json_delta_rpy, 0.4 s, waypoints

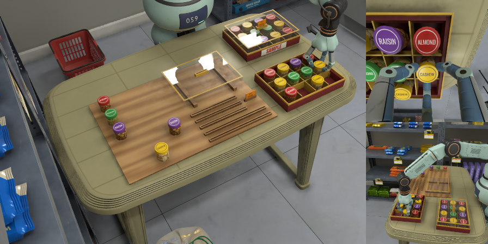R 582 278 59, -1 0 -100, 50 87 -1, 39, tips 0 -27 146, 24 14 146, -24 14 146. Base. Camera 1420 -711 1048, -62 28 -73, 47 88 -6

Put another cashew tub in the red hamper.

{"arm": {"position": {"x": 0.0, "y": 0.0, "z": -3.0}, "rotation": {"roll": 0.0, "pitch": -0.1, "yaw": 0.0}, "grip": 0.33, "thumb": {"thumb_x": 0.0, "thumb_y": -5.0, "thumb_z": 0.4}, "index": {"index_x": 3.9, "index_y": 2.5, "index_z": 0.2}, "middle": {"middle_x": -3.9, "middle_y": 2.5, "middle_z": 0.3}}}
